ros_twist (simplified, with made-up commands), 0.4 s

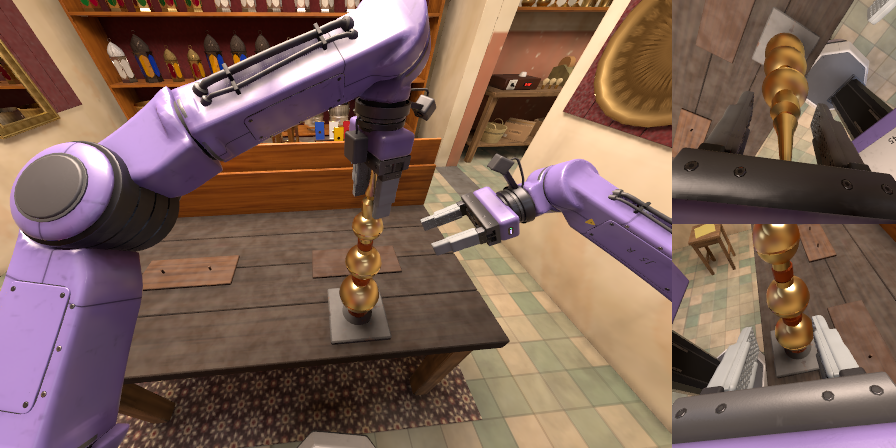R 458 -163 320, -7 86 -50, 100 8 0, 57. L 454 -33 401, 0 0 -100, -89 -45 0, 60. Base. Head 4 41. Camera 134 5 622, 75 5 -66, 7 -100 0

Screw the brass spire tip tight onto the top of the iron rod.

right_twist: {linear: {x: 0.000, y: 0.000, z: 0.000}, angular: {x: 0.00, y: 0.00, z: 0.00}}
right_gripper: {position: 0.057}
left_twist: {linear: {x: -0.077, y: 0.118, z: 0.061}, angular: {x: 0.00, y: 0.00, z: 0.00}}
left_gripper: {position: 0.060}
cmd_vel: {linear: {x: 0.000, y: 0.000}, angular: {z: 0.000}}
head: {pan: 0.00, tilt: 0.00}
